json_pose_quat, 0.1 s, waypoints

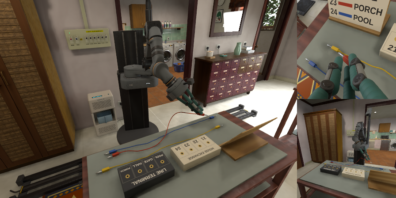R 597 300 130, 34 63 -70, 94 -22 26, 14. Base. Camera 1175 -50 521, -89 13 -44, 17 98 -4
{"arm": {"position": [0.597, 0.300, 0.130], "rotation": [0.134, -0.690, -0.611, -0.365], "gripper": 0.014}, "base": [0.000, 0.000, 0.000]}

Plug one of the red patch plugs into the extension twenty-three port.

{"arm": {"position": [0.610, 0.267, 0.136], "rotation": [0.090, -0.620, -0.690, -0.363], "gripper": 0.000}}
